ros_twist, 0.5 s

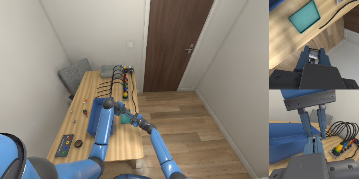R 540 129 224, 48 88 -4, 77 -40 49, 7. L 558 155 234, 41 -26 -87, 77 -41 48, 27. Base. Camera 110 10 943, 70 9 -71, 13 -99 0

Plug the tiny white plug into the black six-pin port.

right_twist: {linear: {x: -0.001, y: -0.001, z: 0.000}, angular: {x: 0.00, y: 0.00, z: 0.00}}
right_gripper: {position: 0.047}
left_twist: {linear: {x: 0.000, y: 0.000, z: 0.000}, angular: {x: 0.00, y: 0.00, z: 0.00}}
left_gripper: {position: 0.000}
cmd_vel: {linear: {x: 0.000, y: 0.000}, angular: {z: 0.000}}
